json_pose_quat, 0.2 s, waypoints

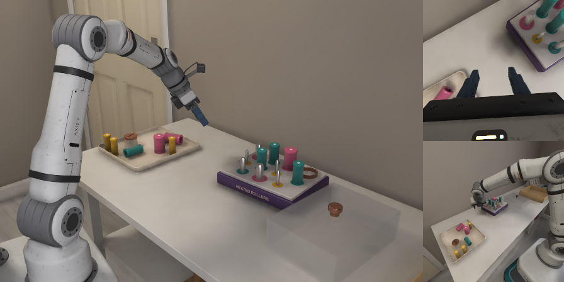R 605 248 161, 49 -13 -86, -25 -97 0, 53. Camera -99 -916 676, 49 77 -40, 84 -54 -1
{"arm": {"position": [0.605, 0.248, 0.161], "rotation": [0.034, 0.956, -0.124, 0.262], "gripper": 0.053}}

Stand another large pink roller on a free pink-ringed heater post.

{"arm": {"position": [0.540, 0.356, 0.159], "rotation": [0.025, 0.961, -0.095, 0.259]}}
